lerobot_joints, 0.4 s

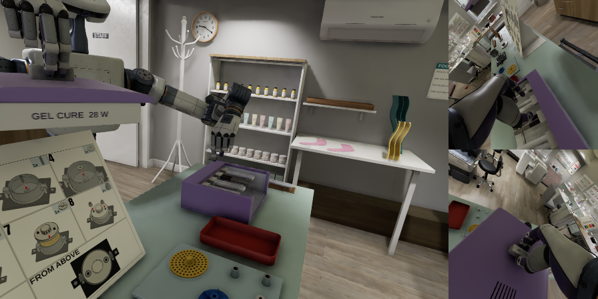R joints 101 38 -62 95 -109 102 -131, 585 -184 1190, 0 0 -100, 100 1 0, 12, tips 15 33 124, 22 60 125, 5 60 125, -10 43 56, -22 42 51. L joints 46 59 -31 103 93 -82 -33, 514 275 954, 0 0 -100, -42 91 0, 25, tips 15 -19 124, 15 -74 126, 6 -44 74, -10 -40 66, -21 -39 60. Torso joints 645. Base. Camera 1086 -283 1199, -67 69 -27, 69 72 9
{"right_j1.pos": 100.8, "right_j2.pos": 38.4, "right_j3.pos": -61.9, "right_j4.pos": 94.8, "right_j5.pos": -109.4, "right_j6.pos": 101.7, "right_j7.pos": -131.1, "right_grip.pos": 12, "right_thumb_x.pos": 14.9, "right_thumb_y.pos": 32.7, "right_thumb_z.pos": 123.7, "right_index_x.pos": 22.1, "right_index_y.pos": 59.6, "right_index_z.pos": 125.3, "right_middle_x.pos": 5.2, "right_middle_y.pos": 59.7, "right_middle_z.pos": 125.1, "right_ring_x.pos": -10.4, "right_ring_y.pos": 42.9, "right_ring_z.pos": 55.7, "right_little_x.pos": -22.1, "right_little_y.pos": 42.1, "right_little_z.pos": 50.7, "left_j1.pos": 46.4, "left_j2.pos": 58.6, "left_j3.pos": -31.1, "left_j4.pos": 103.2, "left_j5.pos": 93.2, "left_j6.pos": -82.1, "left_j7.pos": -32.9, "left_grip.pos": 26, "left_thumb_x.pos": 15.2, "left_thumb_y.pos": -19.2, "left_thumb_z.pos": 124.5, "left_index_x.pos": 15.1, "left_index_y.pos": -74.4, "left_index_z.pos": 125.9, "left_middle_x.pos": 6.3, "left_middle_y.pos": -43.6, "left_middle_z.pos": 74.5, "left_ring_x.pos": -10.0, "left_ring_y.pos": -40.1, "left_ring_z.pos": 66.2, "left_little_x.pos": -21.5, "left_little_y.pos": -39.5, "left_little_z.pos": 59.6, "t1.pos": 644.8, "forward.pos": 0.0, "left.pos": 0.0, "turn_left.pos": 0.0}

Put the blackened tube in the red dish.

{"right_j1.pos": 100.7, "right_j2.pos": 38.6, "right_j3.pos": -61.9, "right_j4.pos": 94.6, "right_j5.pos": -109.4, "right_j6.pos": 101.6, "right_j7.pos": -131.5, "right_grip.pos": 0, "right_thumb_x.pos": 18.4, "right_thumb_y.pos": 59.9, "right_thumb_z.pos": 112.1, "right_index_x.pos": 20.3, "right_index_y.pos": 42.3, "right_index_z.pos": 117.8, "right_middle_x.pos": 5.1, "right_middle_y.pos": 46.9, "right_middle_z.pos": 118.0, "right_ring_x.pos": -10.6, "right_ring_y.pos": 43.2, "right_ring_z.pos": 55.6, "right_little_x.pos": -21.7, "right_little_y.pos": 42.1, "right_little_z.pos": 50.6, "left_j1.pos": 46.7, "left_j2.pos": 58.2, "left_j3.pos": -31.2, "left_j4.pos": 103.1, "left_j5.pos": 93.1, "left_j6.pos": -82.2, "left_j7.pos": -32.6, "left_grip.pos": 26, "left_thumb_x.pos": 15.3, "left_thumb_y.pos": -19.0, "left_thumb_z.pos": 124.5, "left_index_x.pos": 15.0, "left_index_y.pos": -74.1, "left_index_z.pos": 125.9, "left_middle_x.pos": 6.3, "left_middle_y.pos": -43.7, "left_middle_z.pos": 74.7, "left_ring_x.pos": -10.0, "left_ring_y.pos": -40.2, "left_ring_z.pos": 66.4, "left_little_x.pos": -21.0, "left_little_y.pos": -39.7, "left_little_z.pos": 59.7, "t1.pos": 644.9, "forward.pos": 0.0, "left.pos": 1.0, "turn_left.pos": 0.0}
